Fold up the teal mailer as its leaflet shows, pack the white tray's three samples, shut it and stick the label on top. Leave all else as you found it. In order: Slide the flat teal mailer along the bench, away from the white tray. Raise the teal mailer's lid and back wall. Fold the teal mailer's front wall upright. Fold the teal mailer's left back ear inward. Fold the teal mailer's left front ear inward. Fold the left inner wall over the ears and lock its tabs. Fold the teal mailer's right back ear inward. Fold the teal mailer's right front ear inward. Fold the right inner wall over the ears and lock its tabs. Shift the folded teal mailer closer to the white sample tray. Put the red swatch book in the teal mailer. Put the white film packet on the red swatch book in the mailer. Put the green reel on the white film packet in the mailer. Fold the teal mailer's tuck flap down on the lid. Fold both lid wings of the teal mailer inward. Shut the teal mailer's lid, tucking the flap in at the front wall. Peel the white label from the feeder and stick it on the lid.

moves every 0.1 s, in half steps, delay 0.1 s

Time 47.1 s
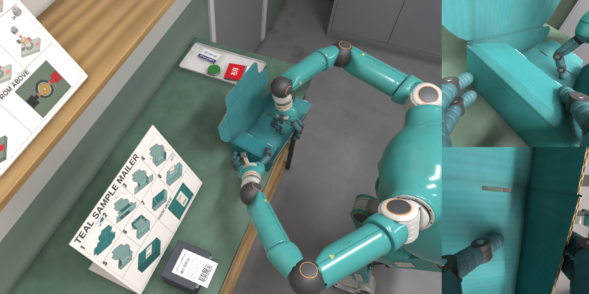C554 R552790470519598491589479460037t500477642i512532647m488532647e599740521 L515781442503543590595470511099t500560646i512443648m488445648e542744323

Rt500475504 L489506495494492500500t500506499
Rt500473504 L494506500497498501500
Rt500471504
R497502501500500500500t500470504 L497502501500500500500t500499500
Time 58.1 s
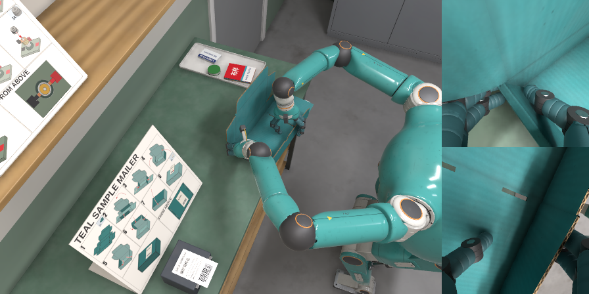C554 R553789472519598498597481487053t500465645i512535647m488535647e599739521 L504784453475573564596508528020t500519645i512483646m488481646e537724346

L500504504502488494500t500501500m500502500
L495504507505468487500m500502500
L492504508507452483500t500501500i500499500m500502500
Ri500486497 L491502507508446482500
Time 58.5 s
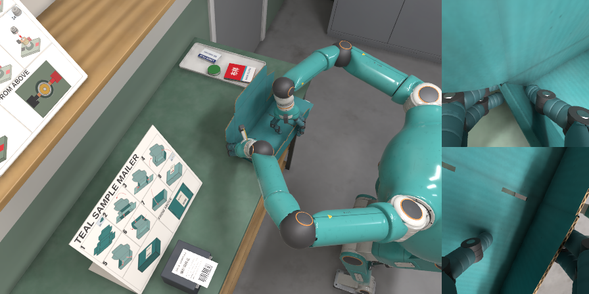C554 R553789472519598498597481487053t500464645i512535647m488535647e599739521 L504783453468573560588500547023t500521645i512482646m488480646e537723348

L495506507500444489500
Rt500490503 L503514503488442503500m500502500
L510520502479452513500i500501500
L512522498473470517500
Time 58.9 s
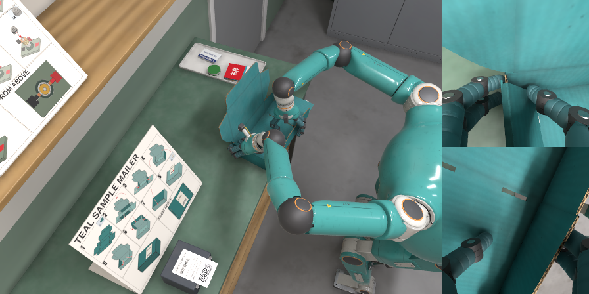C554 R553789472519598498597481487053t500465645i512535647m488535647e599739521 L504784454450575543566501575025t500521646i512480646m488479647e537721355

R497528501t500490502 L512526497470486515500m500503499e506482568
L512524497470492515500i500504499
Ri500485497 L510522498475494513500t500498500i500505499
Lt500496499i500508498m500503499
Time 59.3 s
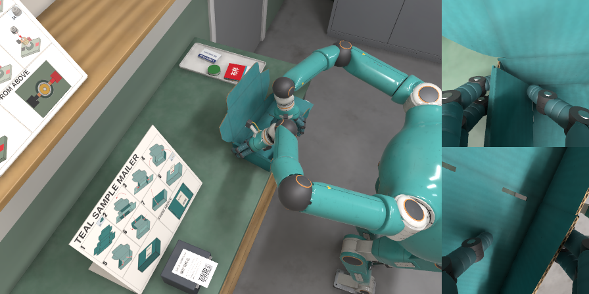C554 R553789472519598498597481487053t500465646i512535647m488535647e599739521 L506788453436574520555526580027t500522646i512476648m488480647e538717372

Lt500495499i500511497m500505499
Li500511497
Li500509498
Rt500490501 L500512496t500489496i500515495m500509497
L497512492t500480492i500522492m500516494
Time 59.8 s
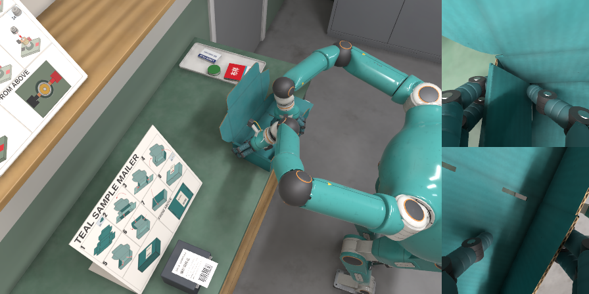C554 R553789472519598498597481487053t500465646i512535647m488535647e599739521 L506788452435574519554527580027t500522646i512477648m488480647e538717372

L494514489t500473487i500528488m500521491
L493512486498502499500t500473488i500526489
Rt500491502 L494512484i500524490m500517493
L492512483497500501500m500515494
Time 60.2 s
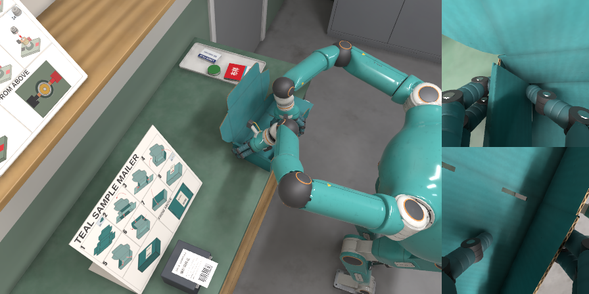C554 R553789471519598498597481488053t500464645i512535646m488535647e599739521 L506788451436574520555527579021t500521645i512481646m488485645e538717370

L491512485497500501500
L492512488
R498528504499500491500t500493502
Ri500488498
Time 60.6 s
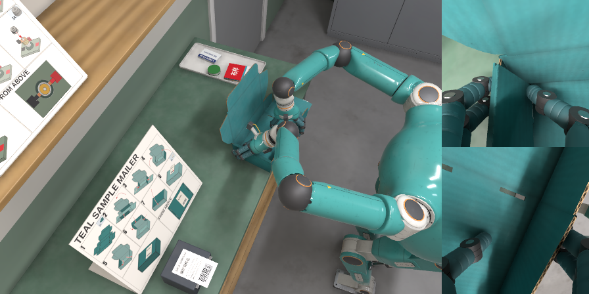C554 R553789471519598498598481489054t500463645i512533646m488535647e599739521 L505788450435573520555527579020t500521645i512482646m488486645e538718369

hold
Rt500494502 L491512490
Ri500488498 L490512487
Ri500489498 L487512484
Rt500495502 L486512481
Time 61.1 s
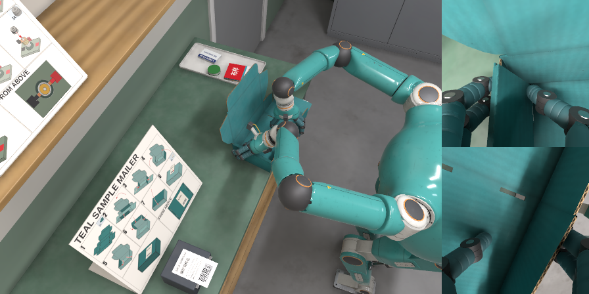C554 R553789471519598497598481489053t500463645i512534646m488535647e599739521 L505788450435573521555526579020t500521645i512482646m488486645e538718369

L485512483i500521491m500512495
Ri500491498
Rt500496502
Rt500497502i500492499
hold
Ri500493499 L489514489500500504500t500485495i500511496m500505498
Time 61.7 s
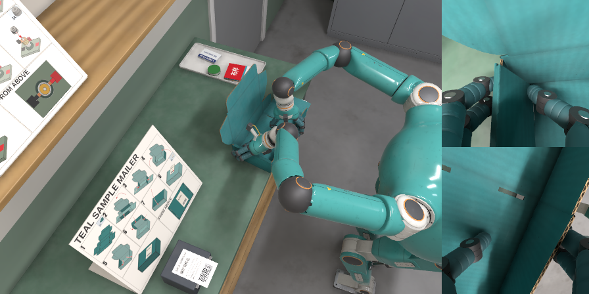C554 R553789471518598497598481489054t500463645i512532646m488535647e599739521 L505788449435573521555526579020t500522645i512483645m488487644e538718368

Rt500498502i500493499 L492516492508502512500t500499500i500501500m500501500
Ri500494499 L495518496515506517500t500501500i500499500m500499500
L498520499516506520500i500499500m500499500
Ri500494499 L498522499515506521500
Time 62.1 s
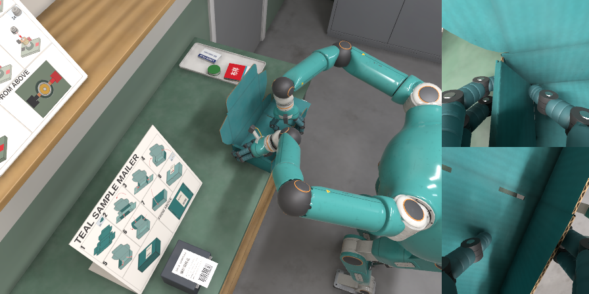C554 R552789471518598497598481489053t500463646i512533647m488535647e599739521 L505788449431567527555525580023t500524646i512481646m488486645e537719366

Ri500494499 L498520499513508521500t500499500e492522492
Ri500494499 L497518497510506517500
Rt500498501i500495499 L495520496509506515500t500498500i500503499
L496520494508506512500m500503499
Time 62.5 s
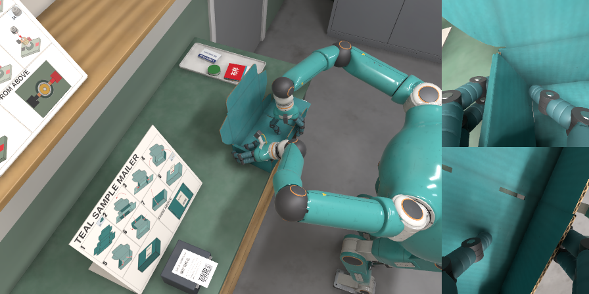C554 R552789471518598497598482489053t500464646i512533647m488535647e599739521 L506789450423553536554524581027t500525646i512478647m488484645e535723365

Li500505498m500504499
Ri500495499 L496522494i500506498
Ri500495499 Li500507498m500505499
Lt500499499m500505498
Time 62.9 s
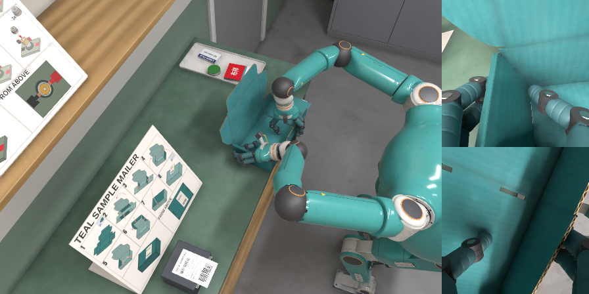C554 R552789471518598497598481489053t500464645i512534647m488535647e599739521 L506789450422551536553525581026t500524646i512478646m488483645e535724365

L496520494507508509500i500508497m500506498
Ri500496499 L496522494508508512500
Rt500498501 L496522494510508513500i500509497m500506498
Lm500507498
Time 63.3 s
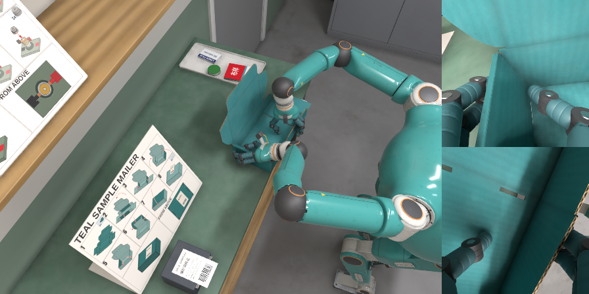C554 R552789471518598497598481489054t500464645i512535646m488535647e599739521 L505789450421550536553525581025t500523645i512479646m488484645e535724365

Li500510497
hold
Lt500500501m500507497
Rt500499502 L496524494511510511500i500511496m500508497
L497526492512510514500
Ri500495500 L497526492511510515500i500512496
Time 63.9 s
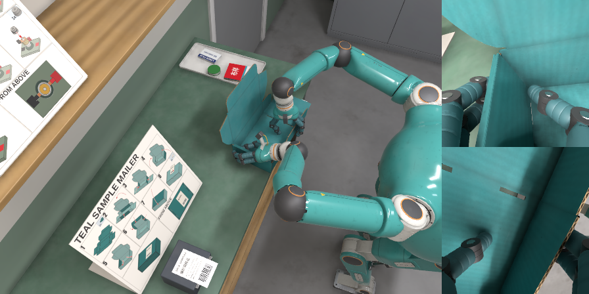C554 R552789471518598497598481489054t500464645i512535646m488535647e599739521 L505789450421549537553525581025t500523646i512479646m488484645e535725365

Lt500499500m500509497
Li500513496
Li500513495
Li500514495m500510496
L498530490507508505500t500494500i500504499m500499501
Rt500498502 L497528492499506497500i500501500m500497502
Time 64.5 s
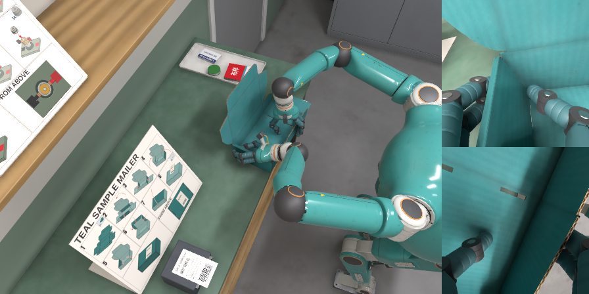C554 R552789471518598497598481489053t500464645i512535647m488535647e599739521 L505788450420547538553525581024t500522646i512479646m488484645e535725365

L495522491493502491500t500497499i500500501
L493514495491502490500t500493496i500507498m500505498
Rt500498501 L491506496488498486500t500483492i500515495m500514494e507478503
L493504497484496480500t500473487i500522492m500521491e509474508
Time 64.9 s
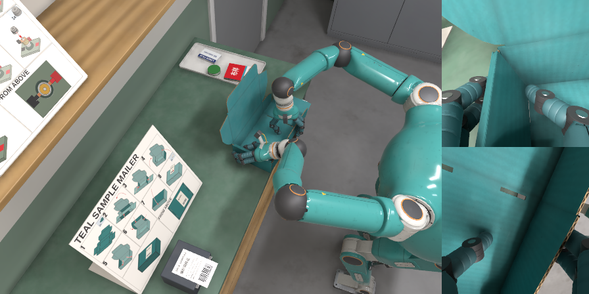C554 R552789471518598497598481489053t500465646i512535647m488535647e599739521 L505790450425557533554526580021t500519645i512479646m488484646e536721366

Rt500497501i500494499 L494500498483496480500i500519493m500517493
L496498500483496480500t500475488i500518493
L497494503484496482500t500478489i500517494m500515494
L499494502
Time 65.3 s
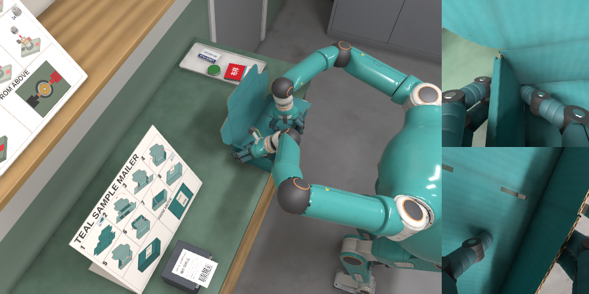C554 R552789471519598497598481489053t500465645i512536647m488535647e599739521 L505790449432570523554527580009t500513643i512485644m488490644e537719368

L499496502497500497500i500517494
Lt500478489i500517494m500515493
Ri500493499
Rt500496502 L499498502
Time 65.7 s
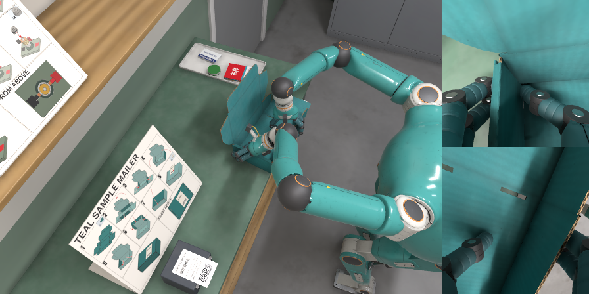C554 R552789471519598497598481489053t500465645i512536647m488535647e599739521 L504790449435574519554528579008t500513644i512486644m488490645e538718370

L497498497i500518493m500516492
L496498494
L494498493
L494498493t500477488i500516494
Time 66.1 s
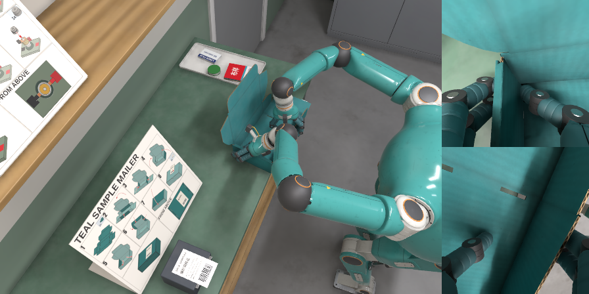C554 R552789471519598497598481489053t500465645i512536647m488535647e599739521 L504790448435573519555527579006t500513644i512488644m488492644e538718368

L493498495
hold
hold
L497500501508502508500t500485493i500508497m500508496
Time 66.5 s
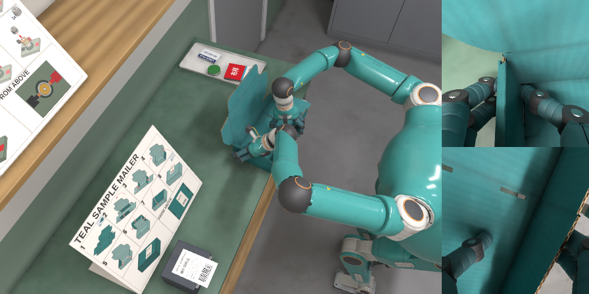C554 R552789471519598497598481489053t500465645i512535647m488535647e599739521 L504790448435574520555527579004t500513644i512489644m488494644e538718368

Rt500495502i500493499 L500504504515506515500t500497499i500502499m500501499
L504506506518508519500t500501500i500499500m500499500
Rt500495501i500492498 L506508507517508520500t500502500i500499500m500499500
L505510504516506520500t500502500e493518495
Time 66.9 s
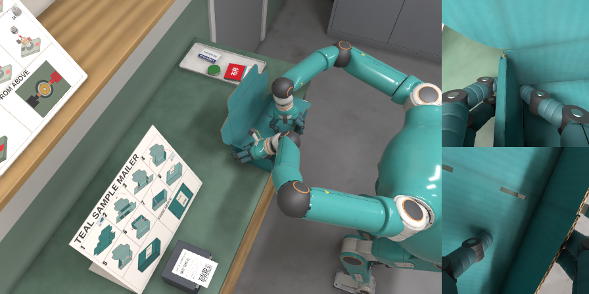C554 R552789471519598497598481489053t500464646i512535647m488535647e599739521 L504790449428563530555525580009t500514644i512485645m488491645e536721365

L504516502516506520500m500502499
Ri500493499 L503522499514508519500i500505498
L501524498511508515500i500507497m500506497
Ri500494499 L498522495509508510500i500510496m500509497
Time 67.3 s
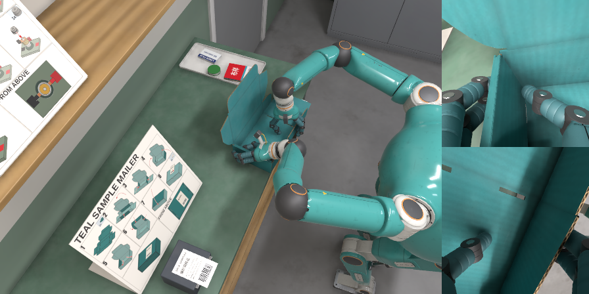C554 R552789471519598497598481489054t500463645i512534646m488535647e599739521 L505789450422552536553525581017t500516645i512479647m488485646e535723366

Rt500497502 Li500511495m500510496
Lt500499500i500513495m500511496
Li500514495m500512496
Ri500494500 Li500515494m500513496
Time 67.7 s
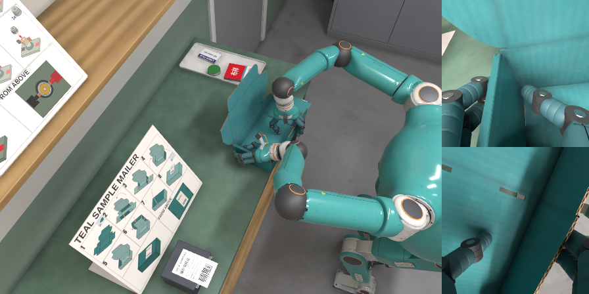C554 R552789471518598497598481489054t500464645i512534646m488535647e599739521 L505789450421551535553525581015t500515644i512480646m488486645e535724366

L500522496509510508500i500515494m500514495
Rt500497502 L500522496511512511500i500516493
Li500517492m500515494
Li500518492
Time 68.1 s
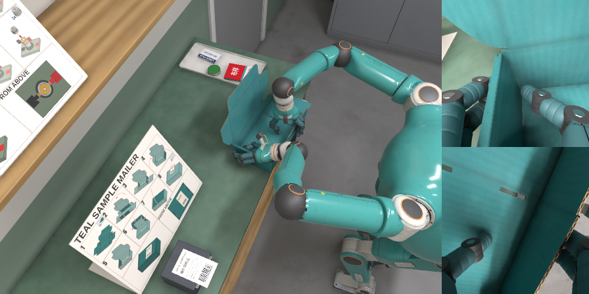C554 R552789471519598497598481489053t500464645i512535647m488535647e599739521 L505789449420549535552526582014t500515644i512481646m488487645e535724366

Ri500494499 Li500518491m500516493
Li500519491m500516493
Li500520491m500517493
L502524496513514510500i500520490m500517492
L502524496514516513500i500521490m500518492
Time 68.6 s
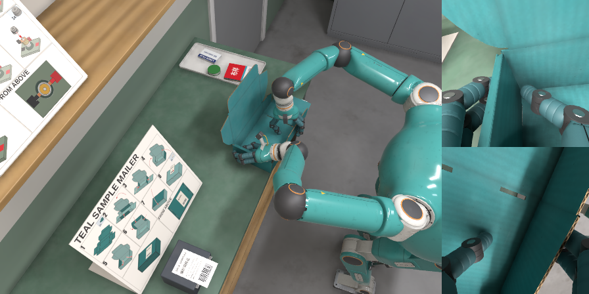C554 R552789471519598497598481489053t500465645i512536647m488535647e599739521 L505789449419548535551526582012t500515644i512483645m488488645e535725366

Rt500496502 Li500521490
L500528494i500521489m500518491
Ri500491499 Li500522489m500519491
Rt500494502i500490499
Rt500493502 L499528491510512502500t500498501i500508497m500506498
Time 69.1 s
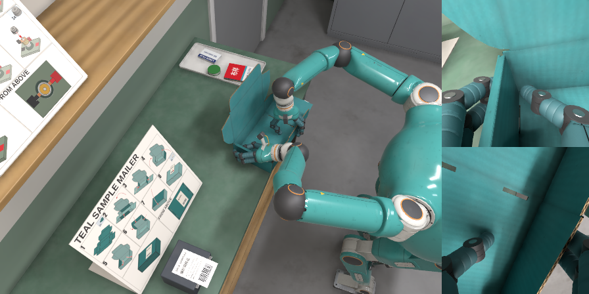C554 R553789471519598497598481488053t500467645i512538647m488535647e599739521 L505788450419545536551527581011t500515644i512484645m488489645e535725366

Ri500489498 L498522490511508489500t500497501i500500501m500499501
Rt500492502i500488498 L498514488512506477500i500498501m500497501
L497500488512504472500i500498501m500498501e506484450
Rt500492502i500488498 L493488486508502471500t500498499i500502500m500503499
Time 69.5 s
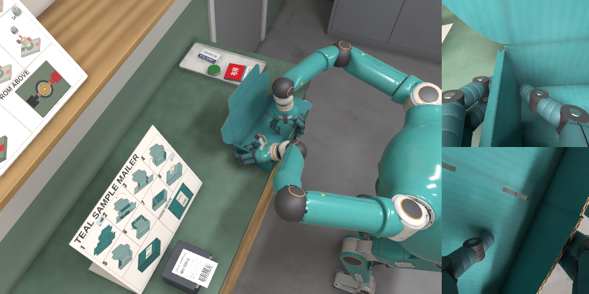C554 R553789471519598497597481489053t500466645i512537647m488535647e599739521 L506790449424554536552518583014t500513646i512481646m488485647e535724365

Rt500492502i500488498 L493488486505502472500t500494497i500506498m500508497
Ri500488498 L493496491505504478500m500506498
Rt500492502i500488498 L495508496507504490500t500492497i500504499m500504499
Ri500487498 L496514498506502500500
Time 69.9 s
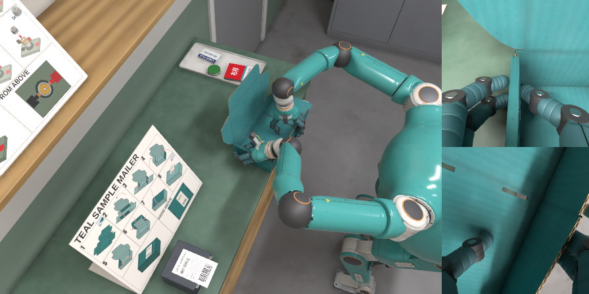C554 R553789471519598497597481489053t500466645i512536647m488535647e599739521 L506788448433565537554507584008t500513645i512486645m488489645e537720359

L497520497506500507500t500494498
Rt500491502 L497522497504500506500
L497524497m500503499
hold
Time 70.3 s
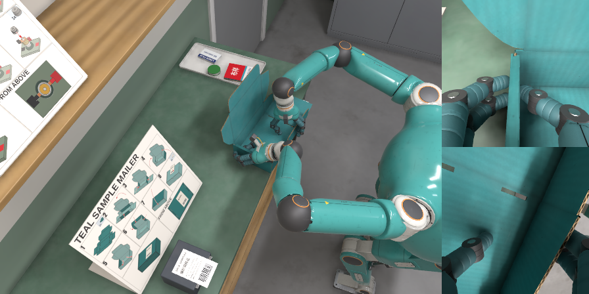C554 R553789471519598497598481489053t500465645i512535647m488535647e599739521 L506788448432561540554505584007t500511645i512487645m488489645e536722357

Li500501500m500504499
hold
L497522497502500505500
L497526497503500508500
L497532497504500510500m500505499
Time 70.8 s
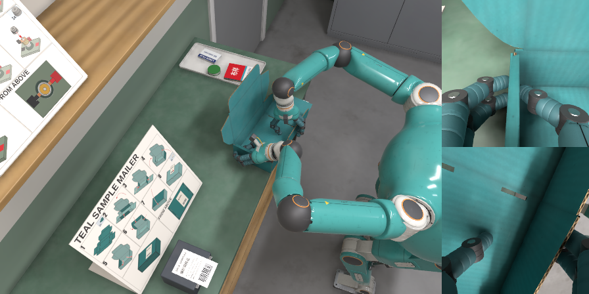C554 R553789471519598497598481489053t500465645i512535647m488535647e599739521 L506788448432561541554505584006t500511645i512487645m488489645e536722357

Ri500488498 L498536495506500511500t500494498m500503500
Ri500488497 L498540495508500512500
hold
hold
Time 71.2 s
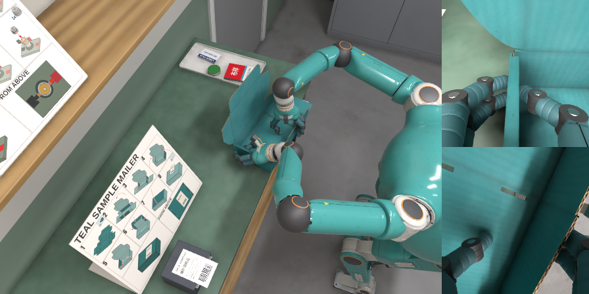C554 R553789471519598497598481489053t500465645i512535647m488535647e599739521 L506788448431559542554504584006t500510645i512486646m488488646e536723357

hold
R499528508
hold
hold
